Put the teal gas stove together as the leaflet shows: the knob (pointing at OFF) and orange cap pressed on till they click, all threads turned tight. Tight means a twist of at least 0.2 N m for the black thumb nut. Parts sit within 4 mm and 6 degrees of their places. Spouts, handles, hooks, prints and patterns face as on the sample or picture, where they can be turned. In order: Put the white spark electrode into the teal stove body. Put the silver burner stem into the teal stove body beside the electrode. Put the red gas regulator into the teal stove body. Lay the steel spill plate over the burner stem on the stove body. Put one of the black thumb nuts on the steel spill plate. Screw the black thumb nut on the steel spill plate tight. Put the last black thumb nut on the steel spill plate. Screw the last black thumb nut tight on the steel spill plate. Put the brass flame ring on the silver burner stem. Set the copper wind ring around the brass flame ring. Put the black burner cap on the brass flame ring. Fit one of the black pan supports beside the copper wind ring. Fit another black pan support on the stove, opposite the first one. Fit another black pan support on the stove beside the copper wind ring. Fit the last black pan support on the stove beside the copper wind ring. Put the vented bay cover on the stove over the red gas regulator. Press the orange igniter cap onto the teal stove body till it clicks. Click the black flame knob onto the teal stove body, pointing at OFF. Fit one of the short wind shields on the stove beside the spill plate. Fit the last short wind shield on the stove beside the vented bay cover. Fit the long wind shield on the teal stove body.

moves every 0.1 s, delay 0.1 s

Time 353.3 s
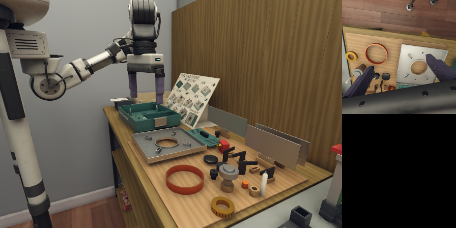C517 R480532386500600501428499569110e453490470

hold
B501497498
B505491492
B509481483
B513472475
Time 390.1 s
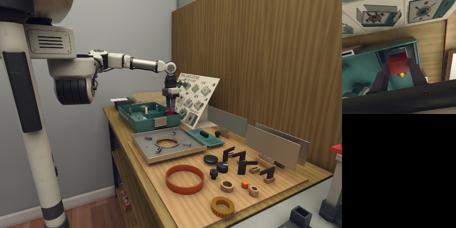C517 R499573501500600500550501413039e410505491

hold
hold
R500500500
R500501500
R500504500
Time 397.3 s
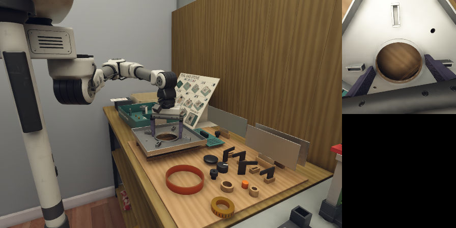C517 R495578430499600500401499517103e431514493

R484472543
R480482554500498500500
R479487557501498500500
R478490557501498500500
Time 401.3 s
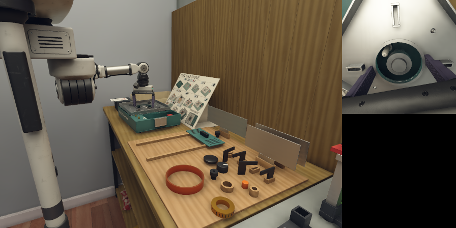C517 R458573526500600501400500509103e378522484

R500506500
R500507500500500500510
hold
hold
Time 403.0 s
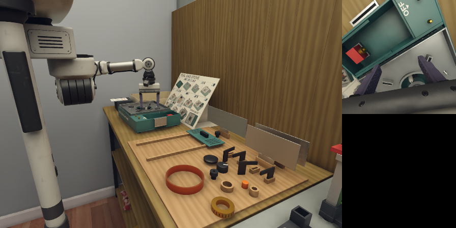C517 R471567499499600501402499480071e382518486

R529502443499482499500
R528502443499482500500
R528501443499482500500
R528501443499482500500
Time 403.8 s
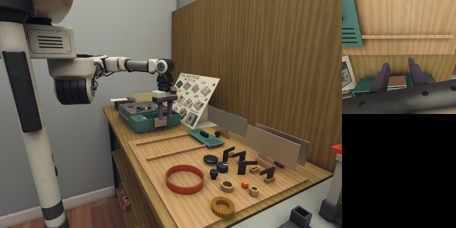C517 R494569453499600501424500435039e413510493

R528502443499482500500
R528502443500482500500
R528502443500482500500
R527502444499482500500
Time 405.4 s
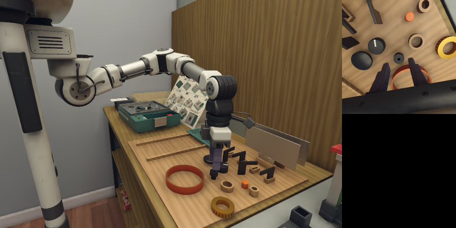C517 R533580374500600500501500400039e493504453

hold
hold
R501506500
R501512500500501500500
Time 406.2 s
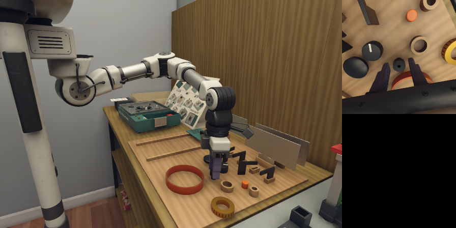C517 R533587374500600500500500400039e494508453

hold
R500500500500500500461
hold
hold
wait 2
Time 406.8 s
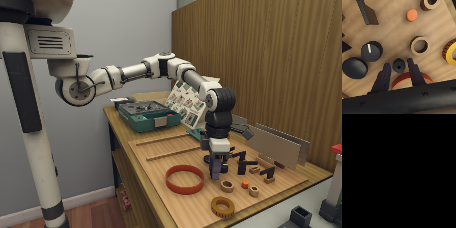C517 R533587374500600500500500400028e494508453

hold
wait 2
R500492501
R499483503500499500500
R492476513500495500500
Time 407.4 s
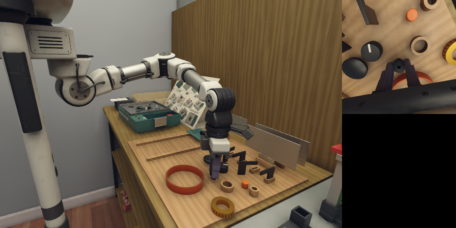C517 R533586374500600500500500400024e494508453

R483476525500489500500
R474481539500484500500
R468487548500480501500
R466492552500479501500
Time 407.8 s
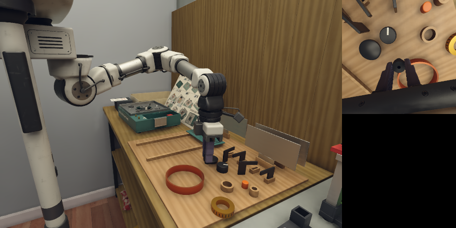C517 R527577383501600500513500401024e485501462

R465492552500479500500e445490540
R465492552500479500500e442505541
R465492553500478501500e438511538
R466493553500478501500e434506531
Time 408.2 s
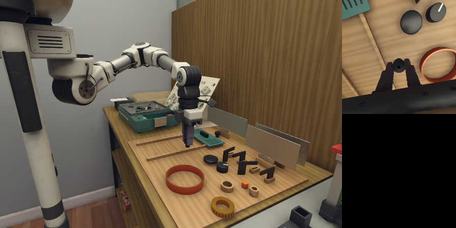C517 R513574405501600500542499409024e463498479

R466492553500479500500
R465492552500479500500
R465492552500479501500
R466493553500478501500
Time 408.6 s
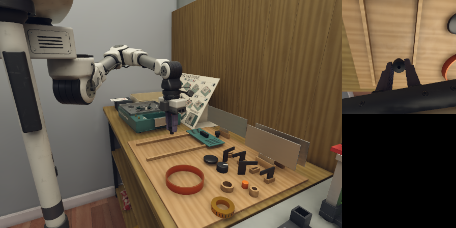C517 R498571426501600499567499426024e434499489

R466493553501478501500
R465492553501479500500e429502492
R465492552501479500500
R465493552500479500500
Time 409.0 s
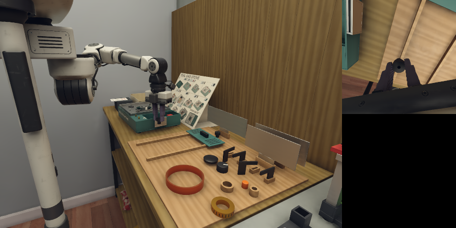C517 R484568447501600500586499450024e404498488

R465493553500479501500
R465492553500479501500
R465492553501478500500
R465493553501478500500
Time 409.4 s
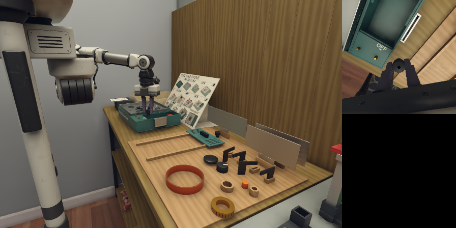C517 R470564469500600499597499477024e380499480

R465493553500479500500
R465493552500479501500e476503483
R465493552501479501500
R465493552501479501500
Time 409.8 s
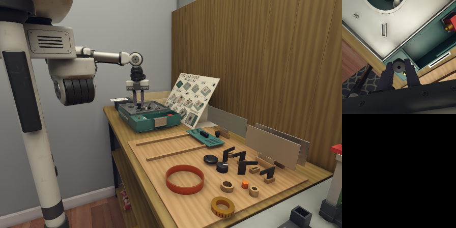C517 R456561490501600500600499508024e366499472

R466494551500479500500
R471503544500482500500
R478513534501486500500
R488520519501492501500
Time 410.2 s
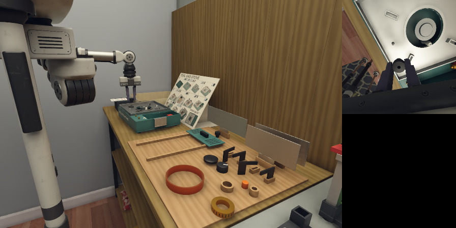C517 R442560510501600500593499536024e362500468

R496519507
R500512500
R501505499
hold
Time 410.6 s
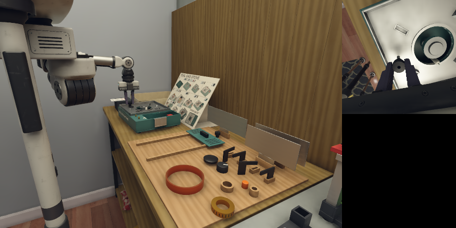C517 R439566515500600501591500542024e361503469

R500500500
R500500500
R500503500
R500507500
R500510500
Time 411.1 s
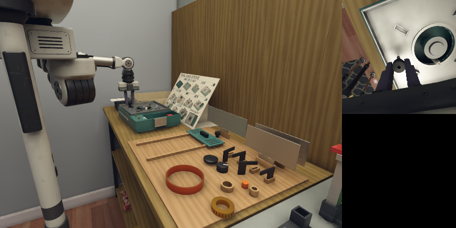C517 R439567515500600501591500542024e361503469

R500510499
R500509499
R500508500
R500505500
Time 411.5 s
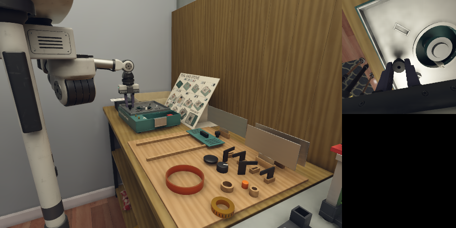C517 R439571515500600501591500542024e361505469

R500502500
hold
hold
R500502500500523500500
R500502500500545500500
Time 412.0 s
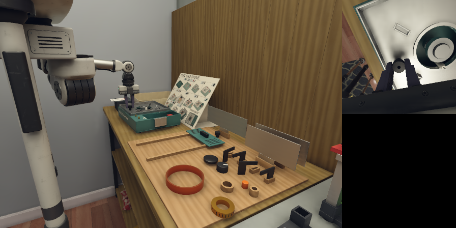C517 R439572515500600501591500542024e361505469

R500502500500557500500
R500502500500558500500e497516502
R500502500501559500500
R500502500501559500500
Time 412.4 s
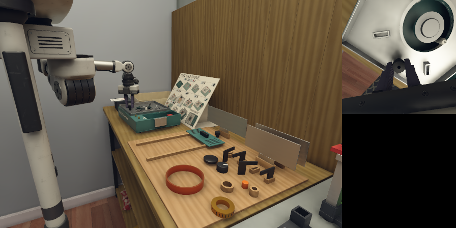C517 R439572515500600500597500475024e360509470

R500502500500559500500
R500502500500558500500
R500502500500558500500
R500502500500559500500
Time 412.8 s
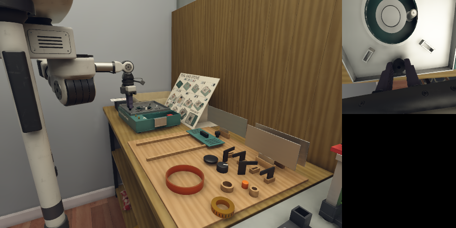C517 R439572515500600500548500412024e360513470

R500502500500559500500
R500503500500559500500
R500503500501559500500
R500503500501559500500e501512502
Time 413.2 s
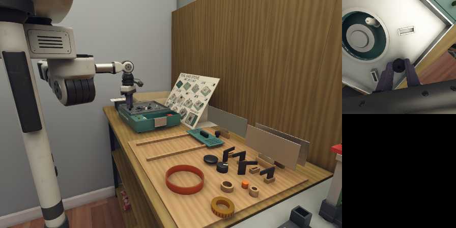C517 R439572515500600500469500405024e360516471

R501503500500558500500
R501502500500558500500
R501502500500559500500
R500502500501559500500
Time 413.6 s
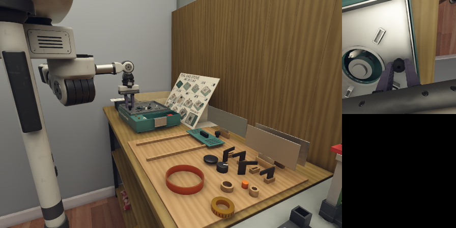C517 R439572515500600500410500457023e360520471

R500503500501559500500
R500503500501559500500
R500503499500559500500
R500503499500555500500
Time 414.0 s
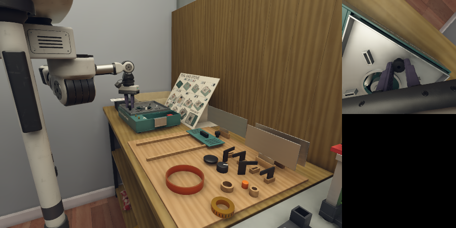C517 R439572515500600500407500536023e360521472

R500503500500536500500
R500503500500515500500
hold
hold
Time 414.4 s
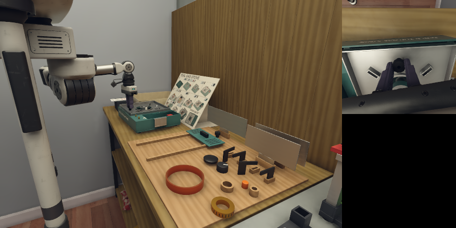C517 R439572515500600500437500578023e360522472

R500503500500501500510
R500503500500500500508
R500503500500500500500
hold
R500502500
hold
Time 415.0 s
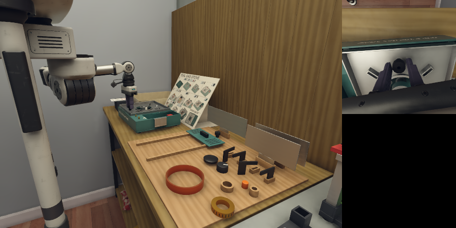C517 R439573515499600500437500578031e360523472

R500499500500496500500
R500500500500477500500e500501500
R500500500500456500500
R500500500500445500500
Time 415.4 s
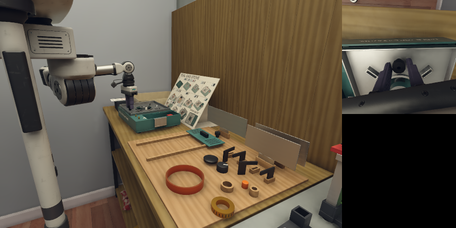C517 R439573515499600500428500570031e360522472

R500499500499442500500
R500500500499441500500
R500500500500441500500
R500500500500442500500
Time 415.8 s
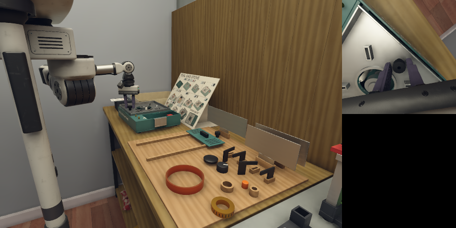C517 R439572515500600499400500498031e360521472

R500500500500442500500
R500500500499441500500e499496499
R500499500499441500500
R500499500500441500500
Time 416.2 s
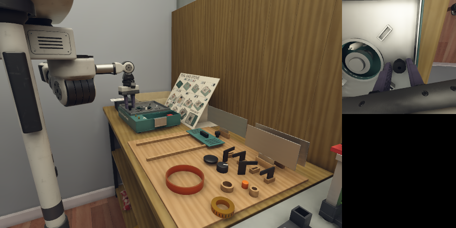C517 R439572515500600500434500425031e360518471

R500500500500442500500
R500500500500442500500
R500500500499441500500
R500500500499441500500
